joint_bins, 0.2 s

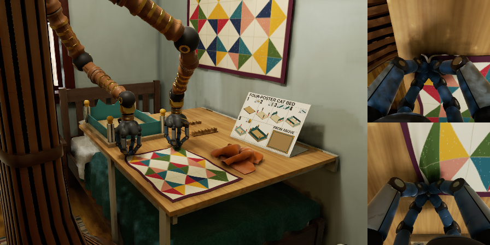R joints 25 62 -128 69 70 -48 -61, 618 -129 26, 0 0 -100, -54 84 0, 9, tips 0 -15 175, 13 -1 174, 0 14 174, -14 -1 174. L joints 26 36 -120 91 32 -74 -57, 347 -70 28, 0 0 -100, 84 55 0, 5, tips 0 14 175, 10 -1 173, 0 -10 173, -6 2 170. Torso joints 671. Base. Camera -493 -1335 645, 67 69 -29, 72 -69 2

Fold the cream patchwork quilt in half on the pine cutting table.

132 134 129 139 126 123 133 0 128 128 128 128 128 128 128 128 128 128 128 128 131 131 128 139 129 120 131 0 128 128 128 128 128 128 128 128 128 128 128 128 128 128 128 128
